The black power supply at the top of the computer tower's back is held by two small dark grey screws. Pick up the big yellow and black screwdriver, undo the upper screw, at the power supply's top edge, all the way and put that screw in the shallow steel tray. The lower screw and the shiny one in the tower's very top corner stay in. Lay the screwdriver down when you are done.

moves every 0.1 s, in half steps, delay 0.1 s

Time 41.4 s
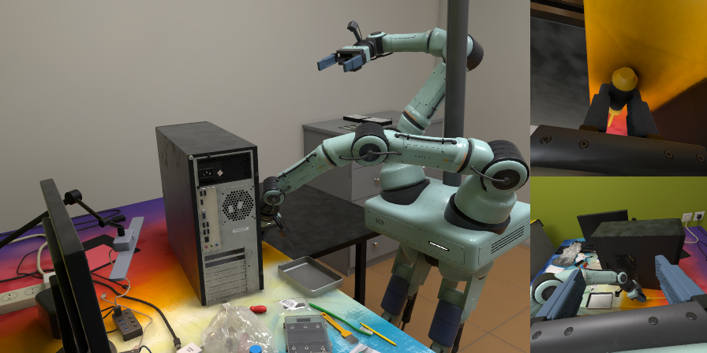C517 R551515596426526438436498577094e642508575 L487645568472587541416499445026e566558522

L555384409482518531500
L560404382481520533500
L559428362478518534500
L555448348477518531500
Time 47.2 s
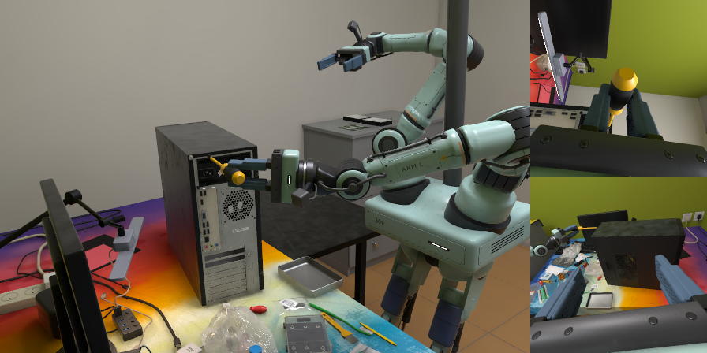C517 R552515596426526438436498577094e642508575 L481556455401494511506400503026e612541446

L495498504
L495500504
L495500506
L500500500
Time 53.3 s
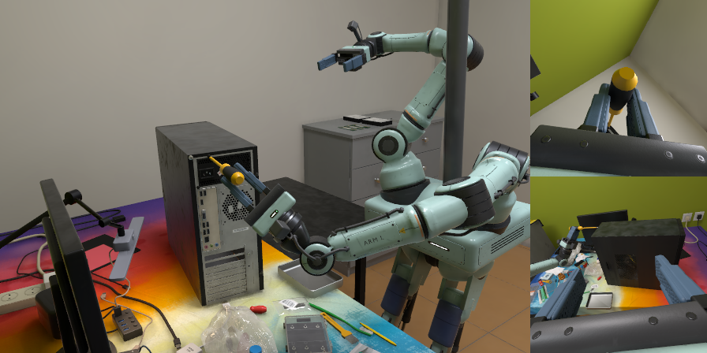C517 R552515596426526438436498577094e642508575 L481555455432430525573440531026e592575449

L499500511510500480500
L497500510519500463500
L497498510522502453500
L497498510523502446500e566430464
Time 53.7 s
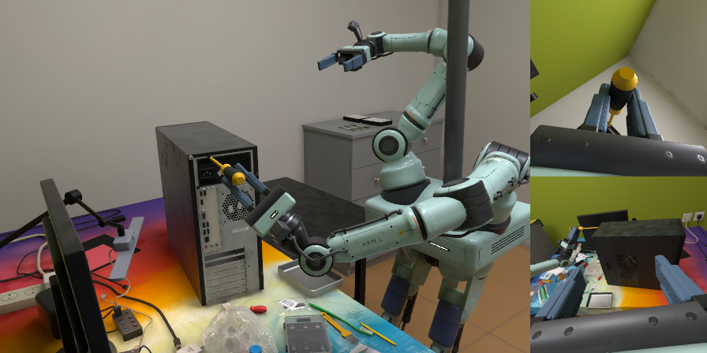C517 R552515596426526438436498577094e642508575 L482555456429433522570436531026e595573447

L497498510524504445500
L495498509523504446500
L495498509523504451500
L495498509516502463500
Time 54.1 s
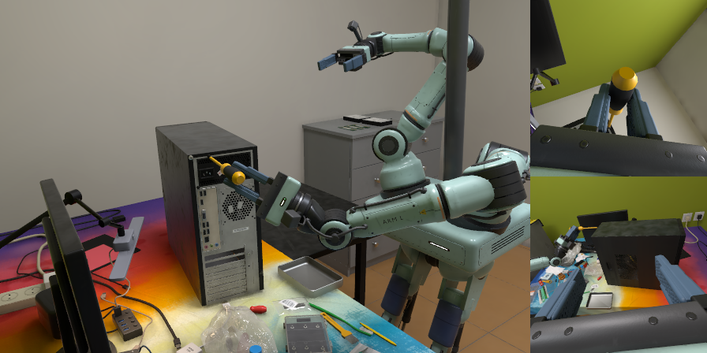C517 R552515596426526438436498577094e642508575 L482555455414451515551417522026e605561442

L497498510511502479500
hold
hold
hold
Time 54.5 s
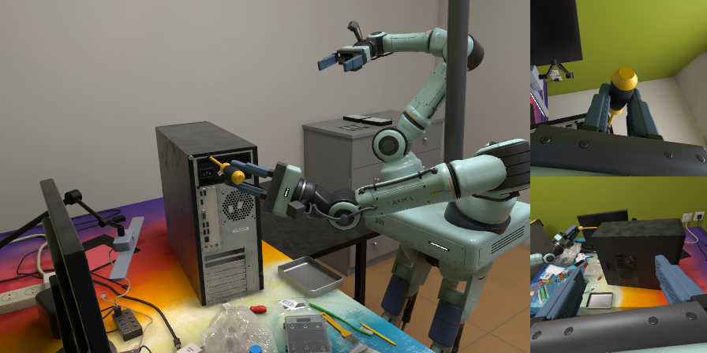C517 R552515596426526438436498577094e642508575 L481555455406468512534407515026e608554442

L497496510507502486500
L499496511514500471500
L499496511520500456500
L499498511524500449500
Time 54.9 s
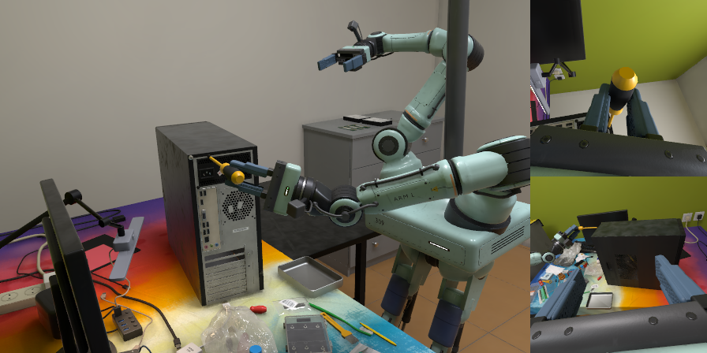C517 R552515596426526438436498577094e642508575 L481555455404473512528405512026e609551442

L499502511524502445500
L497502510525502446500
L497502510524504447500
L497504510522502453500
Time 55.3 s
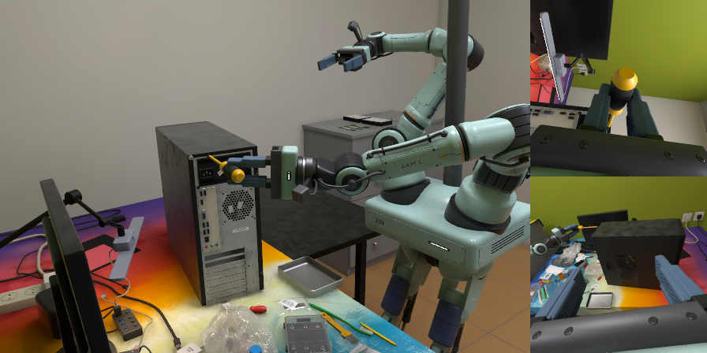C517 R552515596426526438436498577094e642508575 L481555455400500509500400500026e612539447

L499502511516502468500
L499502511509502482500
hold
hold
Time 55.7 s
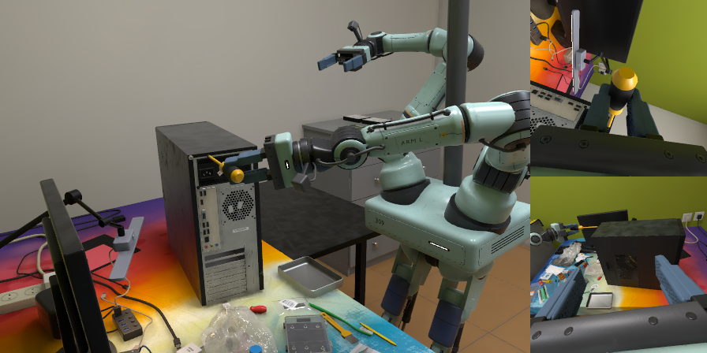C517 R552515596426526438436498577094e642508575 L481555455402520510479403491026e612534449

hold
L500500513505502485500
L502502514513502471500
L502502514518502455500
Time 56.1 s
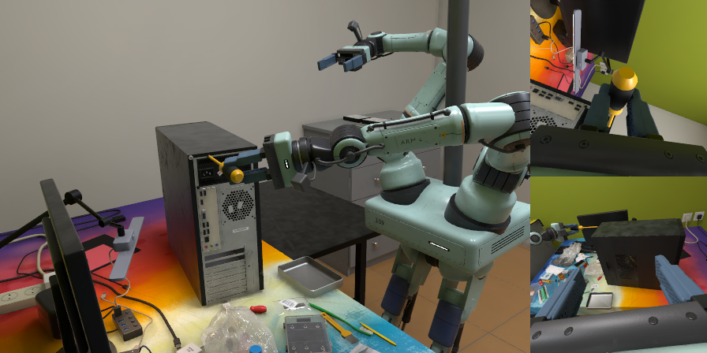C517 R552515596426526438436498577094e642508575 L481555455403521511478403490026e612535449

L502502514524502449500
L500502513525502446500
L500502513525502446500
L498500513524502449500
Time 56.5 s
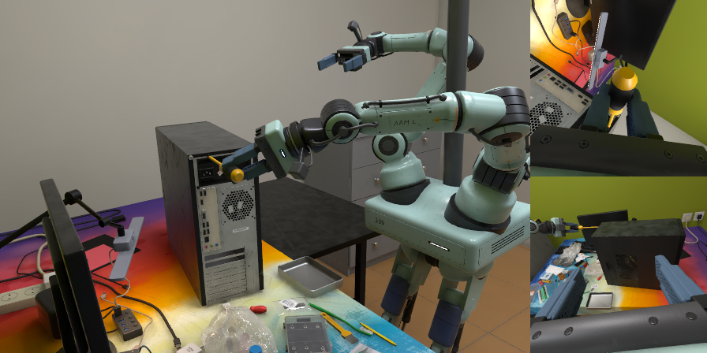C517 R552515596426526438436498577094e642508575 L481555455410541513457411482026e608533453

L498500513523502455500
L498500513518500469500
L500500513511500483500
hold
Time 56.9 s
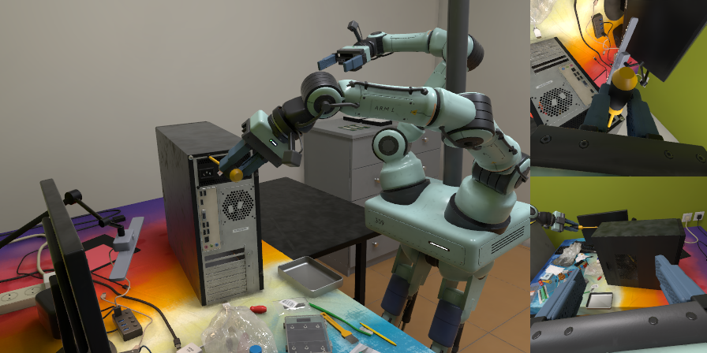C517 R552515596426526438436498577094e642508575 L481556455426564520433431472026e595536461

hold
hold
hold
L501502503
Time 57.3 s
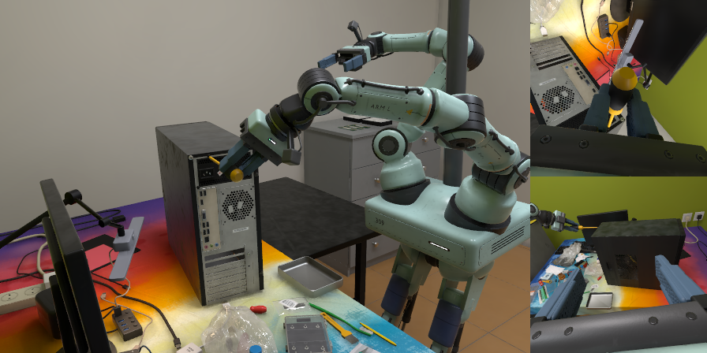C517 R552515596426526438436498577094e642508575 L481556455428566521431433471026e594536462

L505504496502500501500
L505504494496500516500
L507502495486500531500
L507498499477500549500
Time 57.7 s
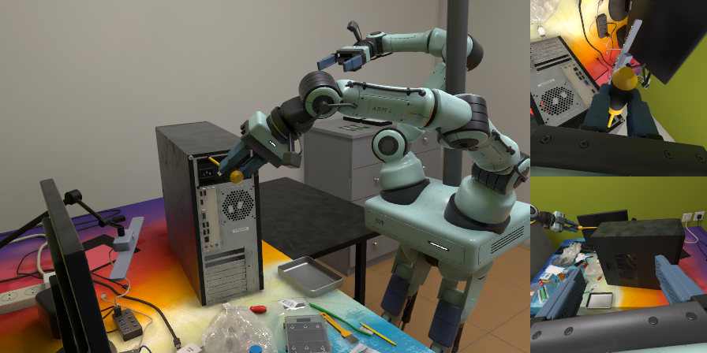C517 R551516596426526438436498577094e642508575 L481556455425563520434431471026e595536460

L506496501473502562500
L501496503469500570500
L499494502466502575500
L499494502465500578500
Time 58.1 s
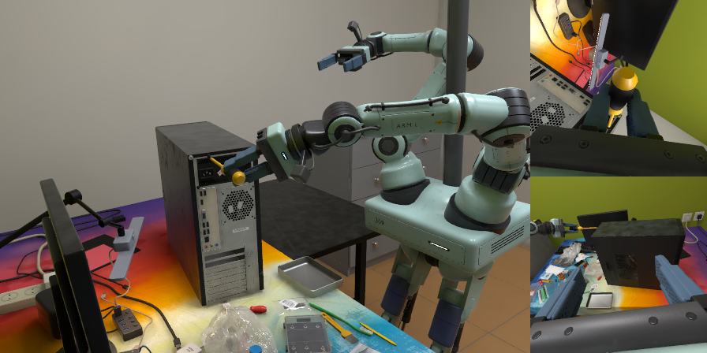C517 R552515596426526438436498577094e642508575 L482556454408537513462409484026e609533452

L500494500464500580500
L500496500465500583500e499604448
L500496500465500583500
L501498498465500583500
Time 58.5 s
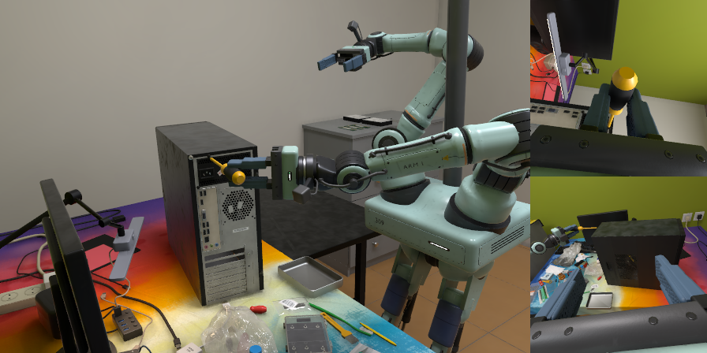C517 R552515596426526438436498577094e642508575 L481556455401495510506400503026e613542445

L503498499465500581500
L504500502466500579500
L503498504466500575500
L500498504468500571500
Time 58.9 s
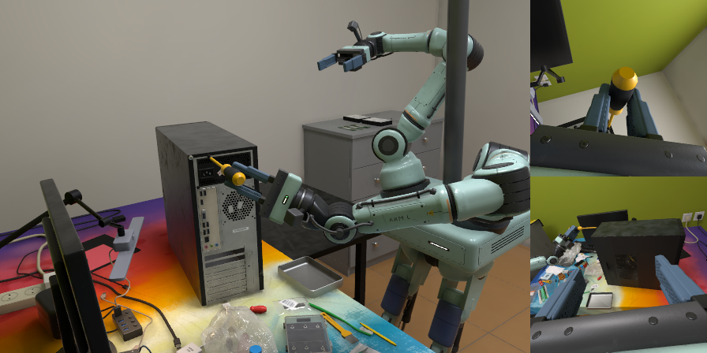C517 R552515596426526438436498577094e642508575 L482555454413453515549416521026e607564440

L498496504469500565500
L498496508477502549500
L499498515
L500498513499500502500
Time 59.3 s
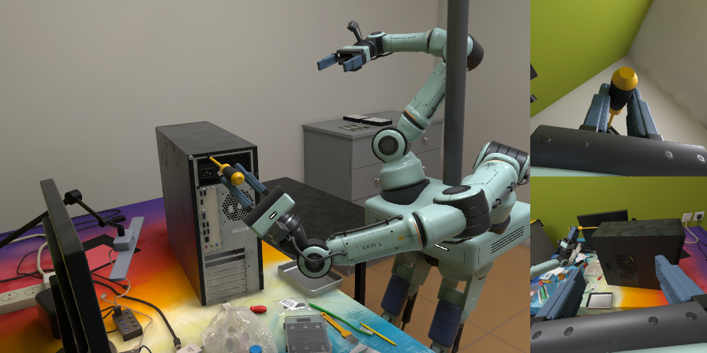C517 R551515596426526438436498577094e642508575 L481555455434429525575442532026e594578448

L502500510510498480500e537484472
L500498509516500463500e558466457
L498498508521502455500
L498498508521502450500
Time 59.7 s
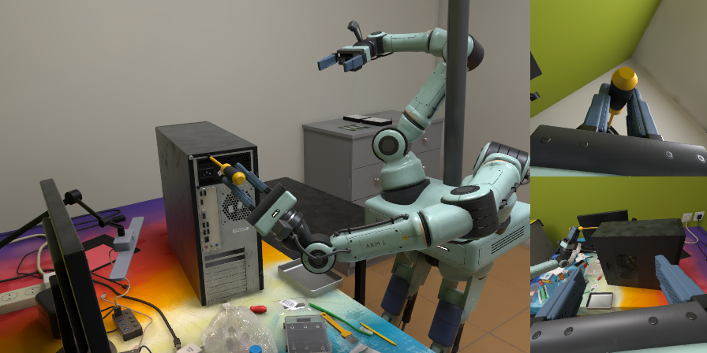C517 R552515596426526438436498577094e642508575 L482555456427435520568433530026e596577446

L498498508524504447500
L498498508525504446500
L496498507526504444500
L496500507525502441500
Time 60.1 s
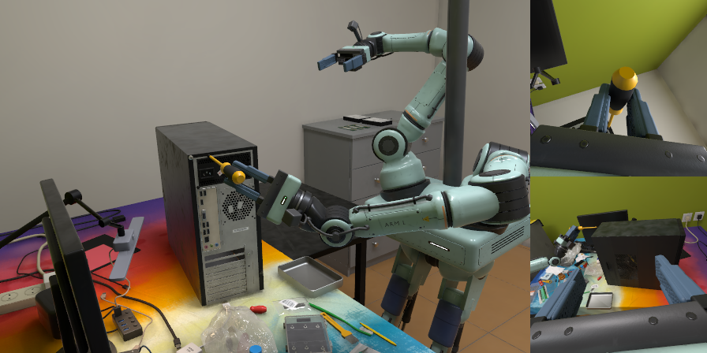C517 R552515596426526438436498577094e642508575 L482555455411456513546413519026e606568441

L498500508526502439500
L498500508526502439500
L500500509528504440500
L500500509528504440500
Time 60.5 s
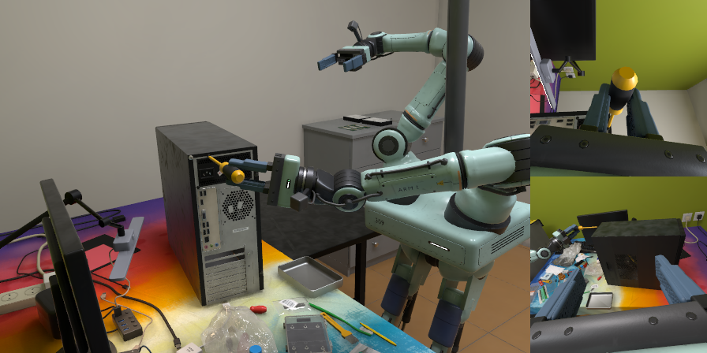C517 R552515596426526438436498577094e642508575 L481555455402482509518402508026e612552441

L500502509529502438500
L500502509529502438500
L502502510528502440500
L502502510527502442500
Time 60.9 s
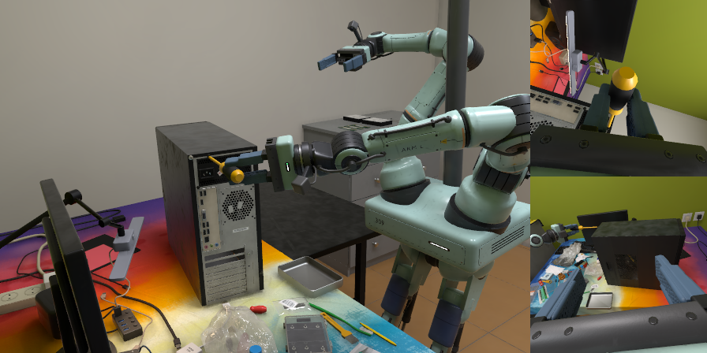C517 R552515596426526438436498577094e642508575 L481555455402515510485401494026e613536448

L502502510526502444500
L502502510527502447500
L502500510526500448500
L500500509525500450500
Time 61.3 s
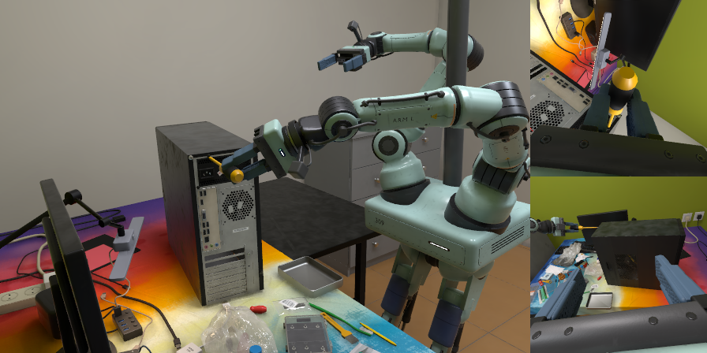C517 R552515596426526438436498577094e642508575 L481556455413547515451415480026e608531455

L500500509524500454500
L500500509518500464500
hold
hold
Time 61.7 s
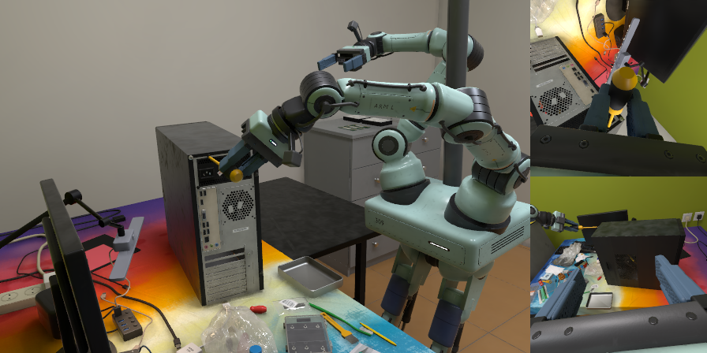C517 R552515596426526438436498577094e642508575 L481556455426565520432432471026e596534462

hold
L500500509503502499500
hold
hold
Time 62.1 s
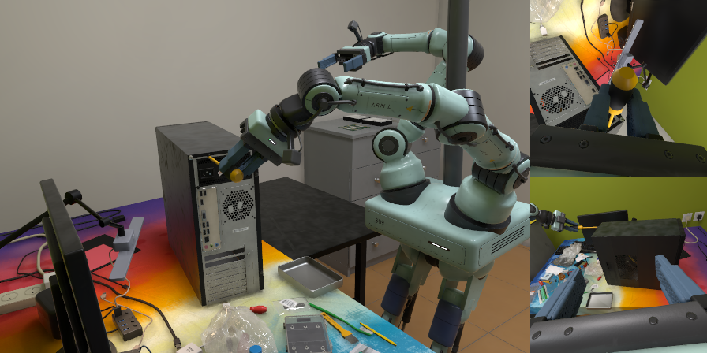C517 R552515596426526438436498577094e642508575 L481556455427566521431434470026e594535463

hold
L504500502
L506502496501502503500
L507502495494502517500
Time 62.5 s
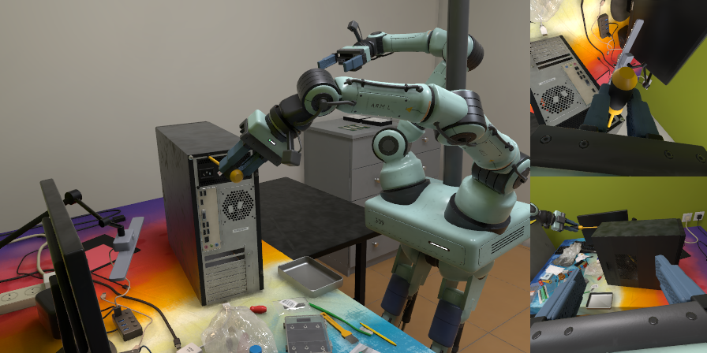C517 R552515596426526438436498577094e642508575 L481556455428566521431434470026e594535463

L507502495485500533500
L505498498477500549500
L504496500474500561500
L500494500469500570500
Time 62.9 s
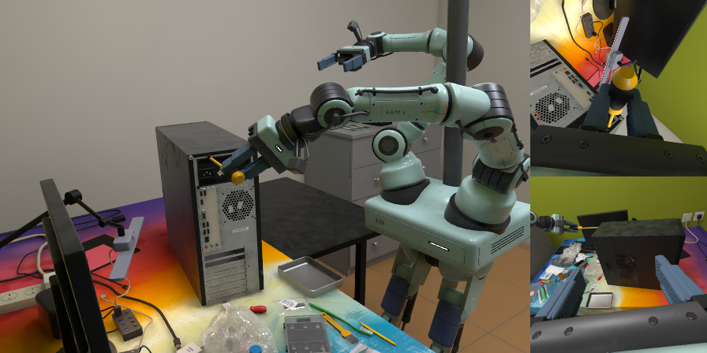C517 R552515596426526438436498577094e642508575 L482556454419556518442423475026e603532457

L498494499466500575500
L498494499465500578500
L500494500464500580500
L500496500465500583500
